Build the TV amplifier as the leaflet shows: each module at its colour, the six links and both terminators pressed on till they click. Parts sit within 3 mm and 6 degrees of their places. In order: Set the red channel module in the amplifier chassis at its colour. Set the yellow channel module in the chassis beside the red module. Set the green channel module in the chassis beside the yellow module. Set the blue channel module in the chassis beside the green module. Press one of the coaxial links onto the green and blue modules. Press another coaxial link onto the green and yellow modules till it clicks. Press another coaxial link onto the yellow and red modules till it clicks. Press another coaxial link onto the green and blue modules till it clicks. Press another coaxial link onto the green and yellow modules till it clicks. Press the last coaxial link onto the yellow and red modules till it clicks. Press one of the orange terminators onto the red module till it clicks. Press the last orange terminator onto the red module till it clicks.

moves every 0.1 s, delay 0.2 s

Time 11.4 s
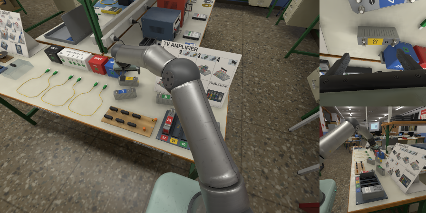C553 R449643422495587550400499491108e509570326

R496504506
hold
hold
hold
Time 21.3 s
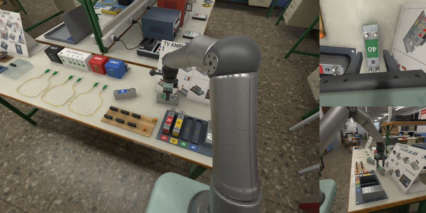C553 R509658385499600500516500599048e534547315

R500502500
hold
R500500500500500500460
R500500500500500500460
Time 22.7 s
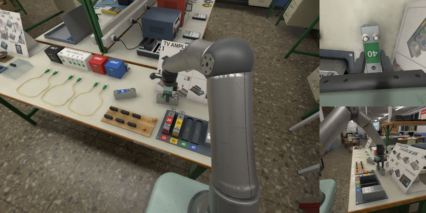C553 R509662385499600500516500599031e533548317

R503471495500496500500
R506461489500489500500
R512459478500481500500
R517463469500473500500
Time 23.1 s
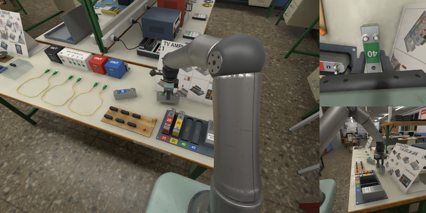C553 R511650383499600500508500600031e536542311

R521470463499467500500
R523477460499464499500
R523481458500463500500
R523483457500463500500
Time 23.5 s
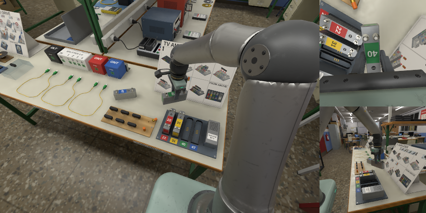C553 R518638369499600500468500595031e542533298

R524489457499463500500
R523498459499463500500
R520516464500468500500
R516533471500474499500
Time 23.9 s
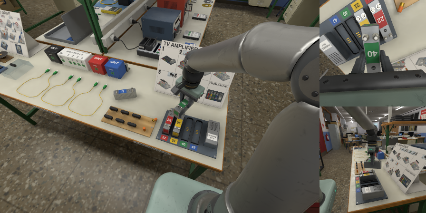C553 R530633349499600500417499556031e546523275

R510541483499484499500
R504541493499494500500
R501532498
R500519499
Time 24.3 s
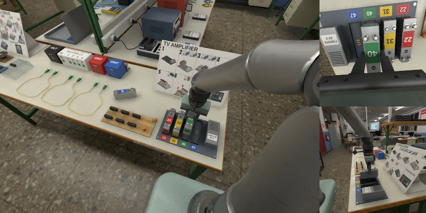C553 R535647340500600499406500533031e548524277

R500508500
hold
R500499500
hold
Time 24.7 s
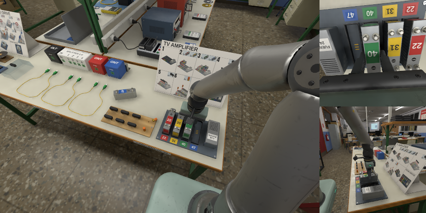C553 R535655340500600499406500533031e550527284

R500499500500499500500
R499502499497499501500
R499504498495500502500
R500506500
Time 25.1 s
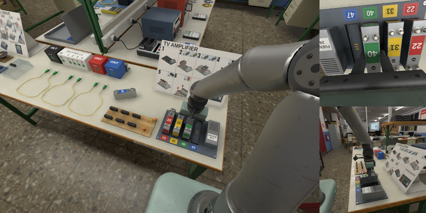C553 R535655340500600499405500532031e550527285

R500506500
R500504501
R501502502
R501502501502500500500
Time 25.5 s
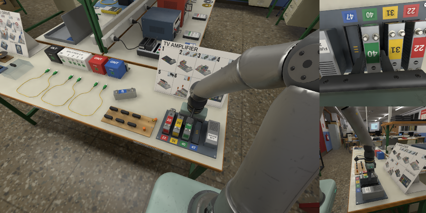C553 R534658340498600495405500533031e551528288

R500504500503500499500
R499504499503500499500
R499504499502500499500
hold
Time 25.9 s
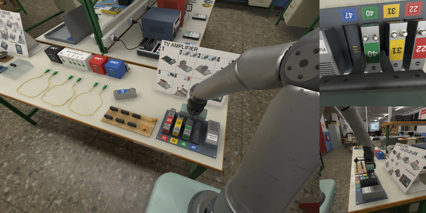C553 R534660340499600498406500533031e551529289

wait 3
R500499500
hold
hold
R500500500500500500510
R500500500500500500508
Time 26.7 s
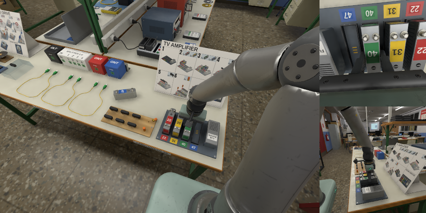C553 R534660340500600499405500533031e550529289

hold
hold
hold
hold
hold
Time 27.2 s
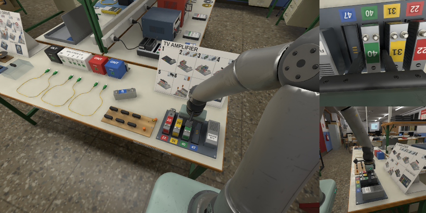C553 R534660340500600499405500533041e550529289

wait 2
R500494500
R500487500
R497475502501501500500
R491466506500503500500
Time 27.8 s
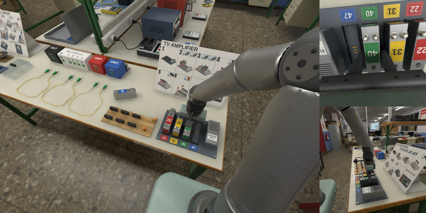C553 R534659340500600499405500533039e550528288

R478469514500508501500
R466478522500512501503
R459488526499514501500
R456496527499514502500
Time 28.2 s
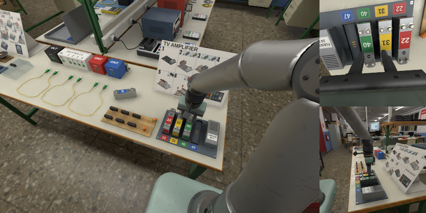C553 R527646344499600500409499541039e546525282

R456500528499515502500
R456501528499515502500
R456501528500515502500
R456501528500515502503
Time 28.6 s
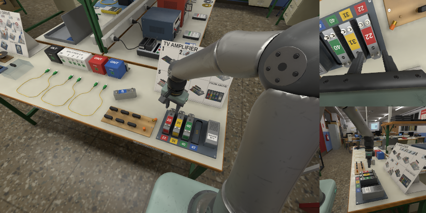C553 R511644355497600498418498558042e542529291

R457501528499515502500
R456502528499515502500
R456502528499515502500
R456501528499515501503
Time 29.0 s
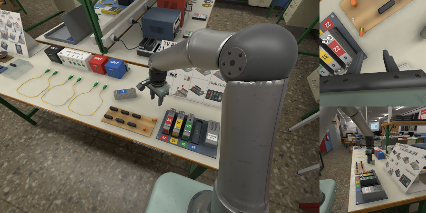C553 R491644367494600498434498575045e534537303

R457501528500515501500e476526522
R456501528500514502500
R457502528499514502500
R457503527499515502500
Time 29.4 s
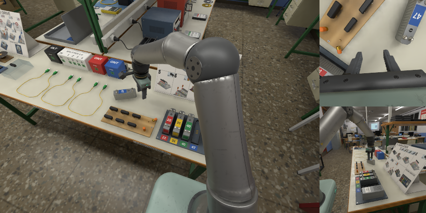C553 R469645381492600498456498590048e520551316

R460504525499514501500
R465505523499512501503
R476507516499508501500
R487507508500504501500
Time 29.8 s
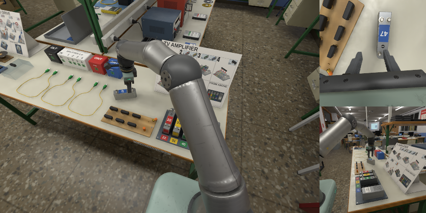C553 R451646393490599497476500597048e506568323

R496503504
hold
R500500500
hold
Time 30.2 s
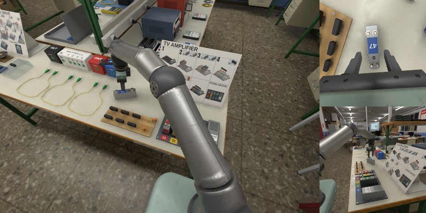C553 R446648396488599498482500598051e504572325

hold
hold
R500506501500500500497
R500514501500500500495
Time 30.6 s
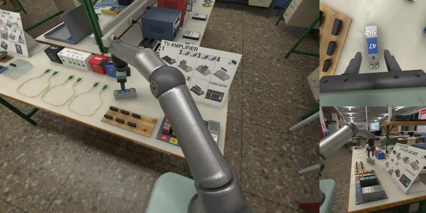C553 R446648396488599498482500598051e504572325

R500523500
R501528500
R501524500
R500515500
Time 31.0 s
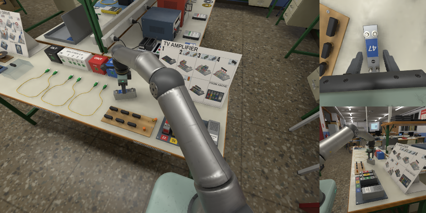C553 R446656396488599498482500598046e503574326

R499507500
R500502500
hold
R500499500500501500460
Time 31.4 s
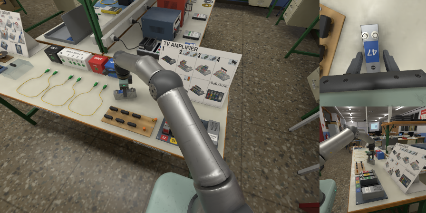C553 R446662396488599498482500598046e503577327

R500500500500501500460
R500500500500500500462
hold
hold
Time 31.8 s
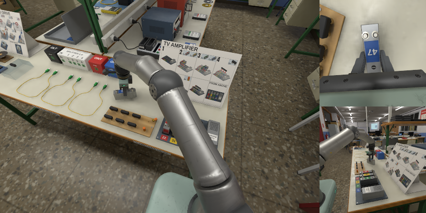C553 R446662396488599498483500598031e503577327

hold
R500494500
R502487498500499500500
R513481491500496501500
R527478484500492500500
R537479479500489500500
R541483475500488500500e535460486
